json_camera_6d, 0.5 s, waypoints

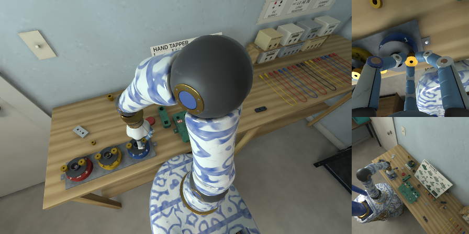R -145 103 657, 0 57 82, 90 36 -24, 18, tips 0 -16 145, 16 9 146, -15 9 145. Base. Head -22 55. Camera 676, 0 -57 -82
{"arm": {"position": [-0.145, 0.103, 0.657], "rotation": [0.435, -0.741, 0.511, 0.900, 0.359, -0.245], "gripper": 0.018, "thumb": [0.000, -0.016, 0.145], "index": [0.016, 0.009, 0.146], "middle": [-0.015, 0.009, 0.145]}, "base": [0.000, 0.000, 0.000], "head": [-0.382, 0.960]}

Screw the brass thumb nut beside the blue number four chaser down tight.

{"arm": {"position": [-0.147, 0.101, 0.654], "rotation": [0.355, -0.770, 0.531, 0.935, 0.293, -0.200], "gripper": 0.021, "thumb": [0.000, -0.018, 0.145], "index": [0.018, 0.010, 0.146], "middle": [-0.016, 0.009, 0.145]}, "base": [0.000, 0.000, 0.000], "head": [-0.382, 0.959]}
